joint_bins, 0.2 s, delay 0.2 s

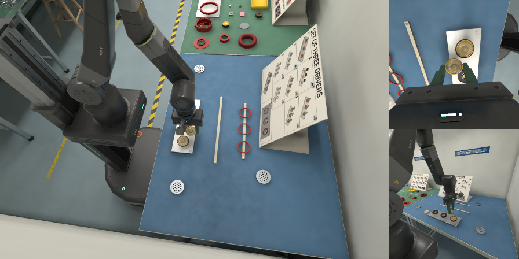R joints -4 40 115 -1 25 94, 409 -45 64, 0 0 -100, -100 0 0, 43. Torso joints 493. Base. Camera 551 -449 840, -14 46 -88, 99 13 -9

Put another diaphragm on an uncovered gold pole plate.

118 131 133 128 121 138 86 128 128 128 128
